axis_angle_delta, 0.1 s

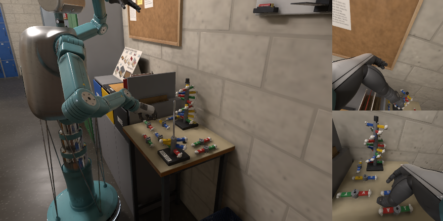R 373 -267 114, 27 45 -85, 87 -50 1, 32, tips 15 14 125, 15 79 125, 6 44 74. L 432 51 666, 31 -78 -55, -92 -39 3, 96, tips 15 12 123, 21 -106 124, 4 -106 125. Base. Camera -58 -1225 595, 45 80 -38, 87 -49 0

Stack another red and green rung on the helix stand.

right position: 2.0 3.5 -1.8; rotation: 0.16 -0.03 0.99 9.6; gripper: 3.2; thumb: 0.0 0.0 0.0; index: 0.0 0.0 0.0; middle: 0.0 0.0 0.0
left position: 0.0 0.0 0.0
base: 0.0 0.0 0.0
